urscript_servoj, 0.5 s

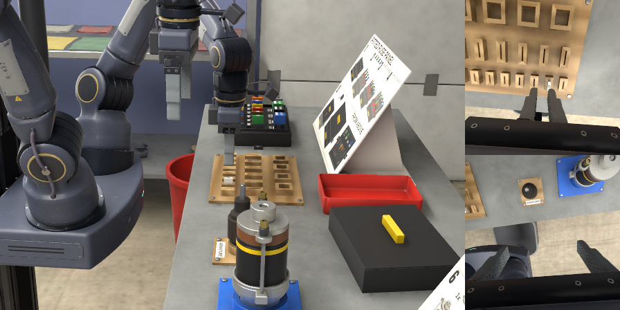R joints -8 -8 -6 88 -21 99 -1, 325 -330 291, 0 0 -100, 0 -100 0, 110. L joints -29 35 13 100 -26 63 59, 385 -21 77, 0 1 -100, 5 -100 -1, 16. Torso joints 452. Base. Camera 477 -1353 596, -6 93 -36, 100 7 2
servoj([-0.1370, -0.1317, -0.0996, 1.5444, -0.3689, 1.7313, -0.0206]) # right
rq_move(0) # right
servoj([-0.5021, 0.6092, 0.2347, 1.7379, -0.4514, 1.0973, 1.0311]) # left
rq_move(218) # left
set_torso([0.452])
set_base([0.000, 0.000, 0.0000])

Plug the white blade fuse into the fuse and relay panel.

servoj([-0.1367, -0.1318, -0.1001, 1.5444, -0.3680, 1.7315, -0.0212]) # right
servoj([-0.5193, 0.6949, 0.2094, 1.7592, -0.4845, 0.9920, 1.0760]) # left
set_base([0.000, 0.000, 0.0004])
